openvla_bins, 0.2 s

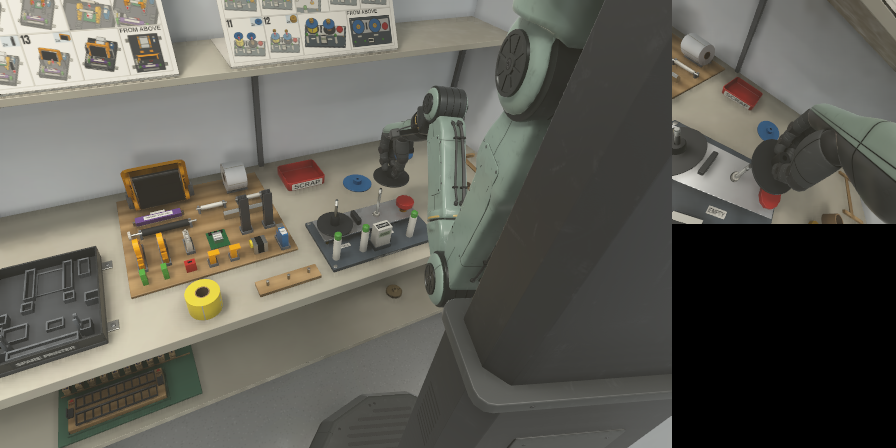R 145 -141 1054, -5 74 67, -34 -65 68, 15, tips 20 40 148, 31 73 150, 8 74 149, -13 51 67. Base. Camera 747, 6 -74 -67

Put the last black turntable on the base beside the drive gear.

114 138 115 128 128 128 0 128 128 128 128 128 128 128 128 128 128 128 128 128 128 128
